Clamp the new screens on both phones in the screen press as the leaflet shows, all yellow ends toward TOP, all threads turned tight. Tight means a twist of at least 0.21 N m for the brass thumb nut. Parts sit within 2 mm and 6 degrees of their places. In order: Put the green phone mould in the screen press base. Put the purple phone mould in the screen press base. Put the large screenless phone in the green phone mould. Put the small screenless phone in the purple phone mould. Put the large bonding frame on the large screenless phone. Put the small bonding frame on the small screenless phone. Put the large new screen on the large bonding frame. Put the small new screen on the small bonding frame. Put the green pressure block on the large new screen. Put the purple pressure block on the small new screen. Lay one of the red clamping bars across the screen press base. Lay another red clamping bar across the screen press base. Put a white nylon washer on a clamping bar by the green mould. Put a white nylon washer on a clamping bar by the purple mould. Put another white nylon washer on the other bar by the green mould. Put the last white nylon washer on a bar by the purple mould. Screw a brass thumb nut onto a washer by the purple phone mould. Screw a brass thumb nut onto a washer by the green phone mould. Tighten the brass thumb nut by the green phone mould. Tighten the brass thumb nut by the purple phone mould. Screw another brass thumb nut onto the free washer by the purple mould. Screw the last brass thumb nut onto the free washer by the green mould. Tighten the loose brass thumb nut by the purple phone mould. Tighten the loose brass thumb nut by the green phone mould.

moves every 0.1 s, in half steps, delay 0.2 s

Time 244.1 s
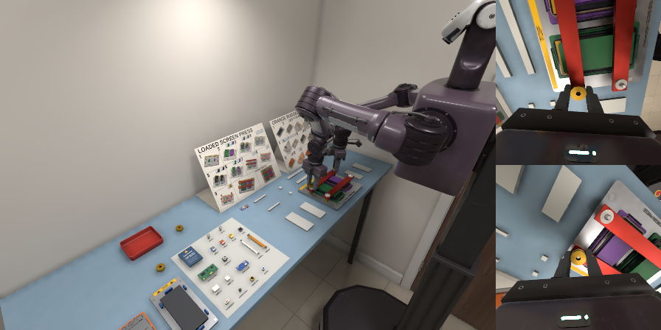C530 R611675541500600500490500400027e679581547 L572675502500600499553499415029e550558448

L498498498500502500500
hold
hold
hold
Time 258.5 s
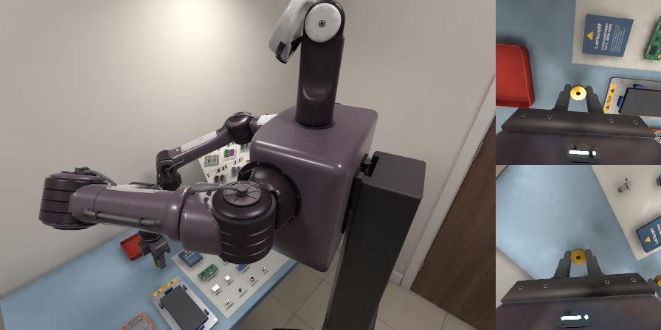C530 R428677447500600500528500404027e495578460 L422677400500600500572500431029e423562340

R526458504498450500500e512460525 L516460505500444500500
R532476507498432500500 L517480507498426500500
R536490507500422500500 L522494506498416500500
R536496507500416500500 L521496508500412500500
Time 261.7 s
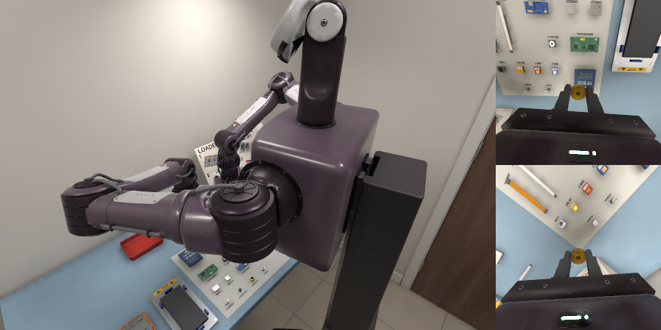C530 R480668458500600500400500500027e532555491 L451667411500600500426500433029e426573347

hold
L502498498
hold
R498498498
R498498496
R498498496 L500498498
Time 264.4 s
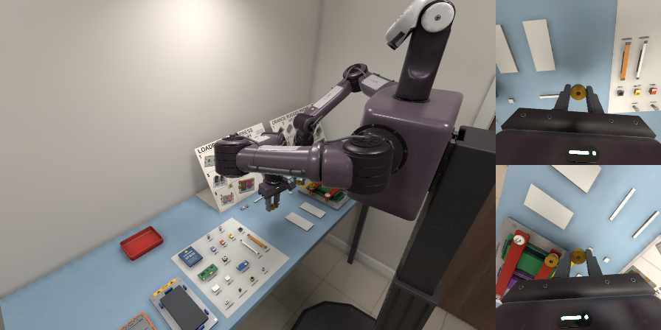C530 R564668502500600499401500512027e619555528 L529668460500600500418500442029e496574399

B471445486
B473448487
B475451488
B477456489
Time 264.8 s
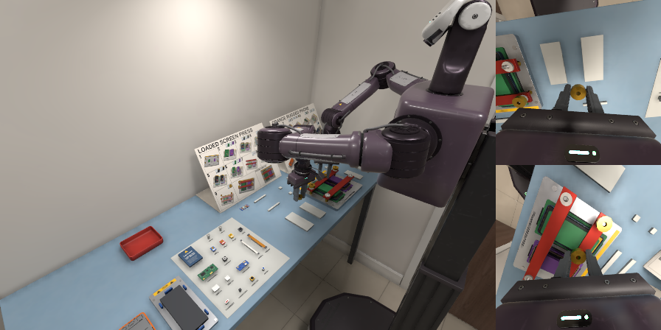C530 R594668515500600499401500517027e650555539 L558667474500600500416500446029e522574414

B480461491
B483466492
B486472493
B489479495
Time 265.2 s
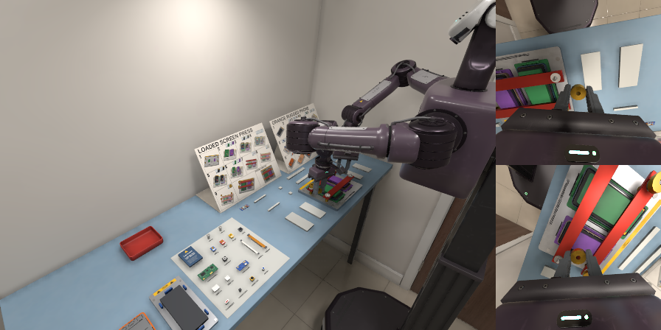C530 R616668524500600499402500519027e673555545 L579667484500600500414500448029e541574425

B492485497
B496492498
hold
hold
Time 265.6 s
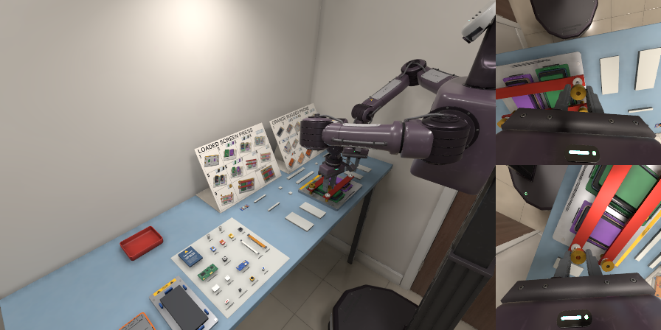C530 R625668527500600499402500521027e682555548 L587667487500600500414500449029e549574429

hold
hold
hold
hold
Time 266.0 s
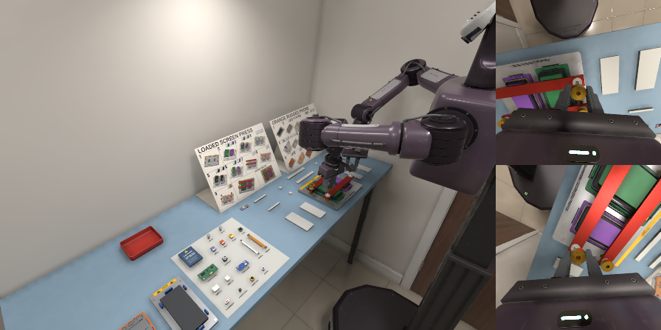C530 R624668526500600499402500521027e682555548 L586668487500600500414500449029e549574429

hold
hold
hold
hold
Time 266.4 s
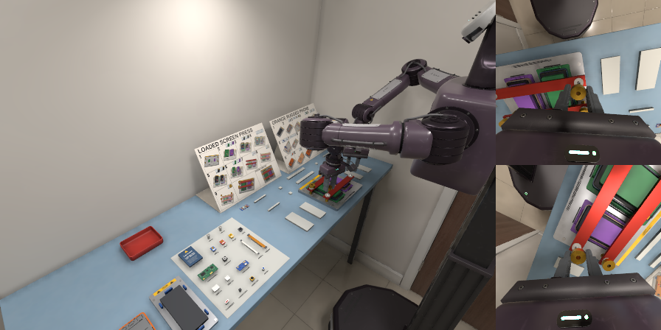C530 R625668527500600499402500521027e682555548 L587667487500600500414500449029e549574429

hold
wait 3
L498498496
hold
hold
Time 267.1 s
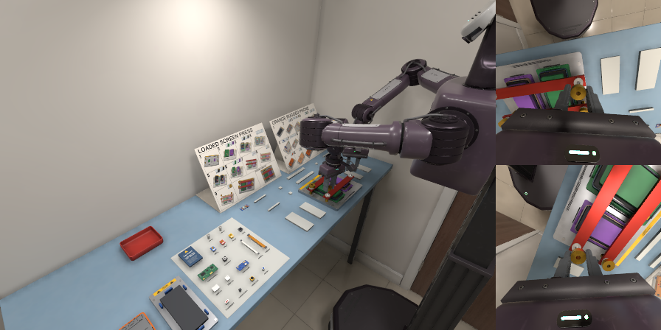C530 R625668527500600499402500521027e682555548 L586668487500600500414500449029e549574429

hold
R502500496 L502502496
R502504494 L502506494500502500500
R502506494502498500500 L500508494
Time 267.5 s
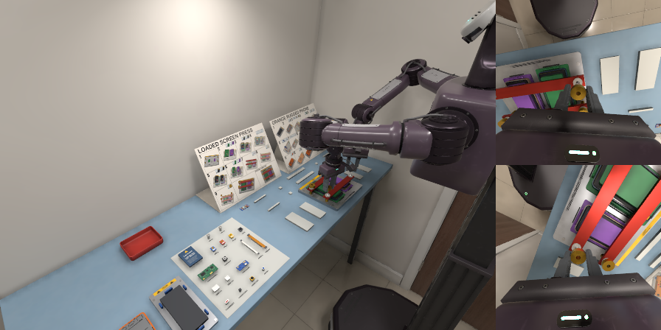C530 R625668526500600499402500521027e682556548 L586668487500600500414500449029e549574429

R502506494 L500506494
R502506494 L500506494
R502504496 L500506496500502500500
R502502498
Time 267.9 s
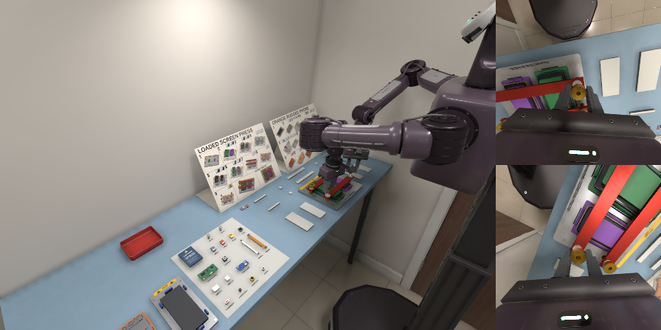C530 R625670526500600500402500520027e681556548 L586670486500600500413500450029e549575428

hold
hold
R500498496
hold
hold
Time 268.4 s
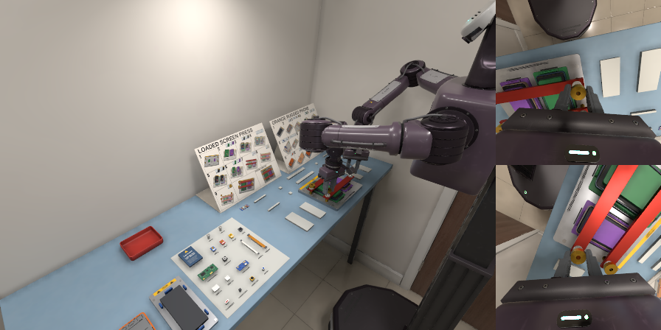C530 R625670526500600500402500520027e681557548 L586670486500600500413500451029e549575429

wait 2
R502500500 L502500498
R502502500 L502502498
R502504498 L502506498
R502508498 L502508498
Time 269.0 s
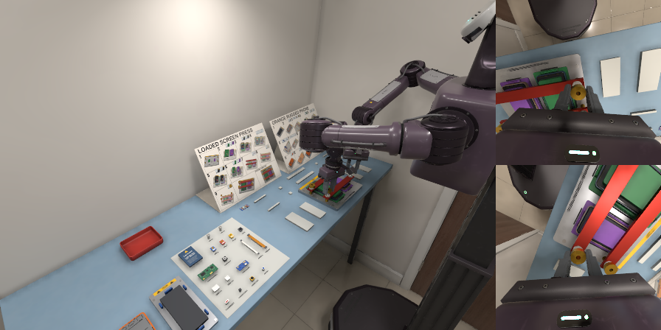C530 R625670526500600500402500520027e681557548 L587671486500600500413500451029e549575429

R500510498 L502510498
R500508498 L502510498
R500506498 L500508496
R500504498 L500504496
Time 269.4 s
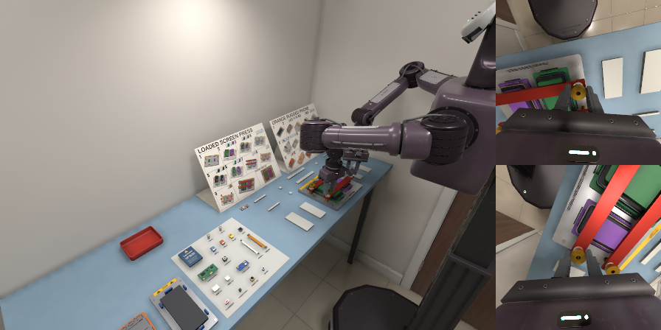C530 R625673526500600500402500520027e681558548 L587673486500600500413500451029e550576429

R500500496
hold
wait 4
R500500496500526500500e510526503 L498500496500526500500
R500500498500558500500 L498500496500558500500
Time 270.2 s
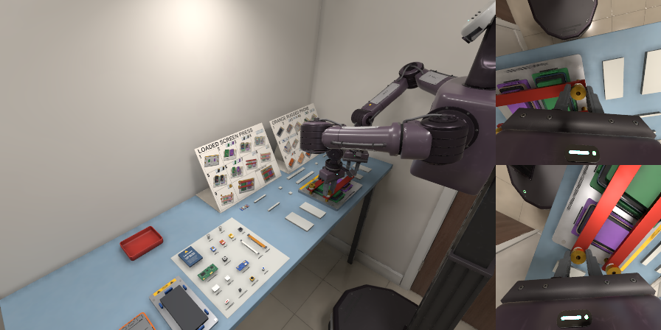C530 R626673526500600500402500520027e680559548 L587673486500600500413500451029e550577429

R500500498500582500500 L498500496500582500500e501480508
R500500498500600500500 L498500496500598500500
R500500498500606500500 L498500498500606500500e503470512
R500500498500606500500 L498500498500608500500
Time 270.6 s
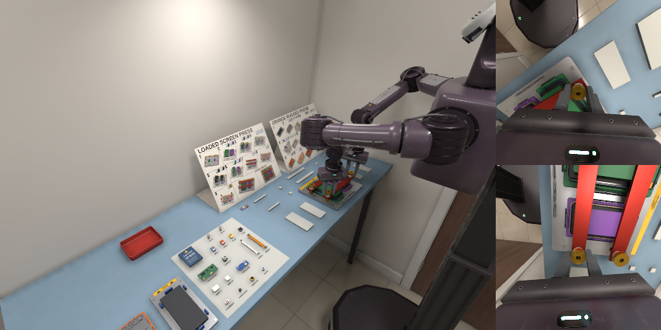C530 R626673526500600500430500571027e684564549 L587673486500600500400500507029e550573431

R500500498500606500500 L498500498500606500500e508468519
R500500498500608500500 L500500498500606500500
R500500498500608500500 L500500498500608500500
R500500498500606500500 L500500498500608500500
